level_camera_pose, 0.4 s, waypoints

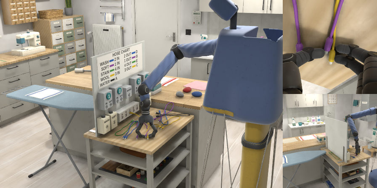R 14 1130 2348, 3 99 -14, 100 -2 5, 24, tips 0 -23 158, 15 23 159, -15 22 160. Base. Camera 1134, -1 32 95, 100 2 0
R504782837503599486600498505024t500500500i500500500m500500500 B500500500

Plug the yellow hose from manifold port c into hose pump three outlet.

R503782834503599486600498505023i500500502m500499500
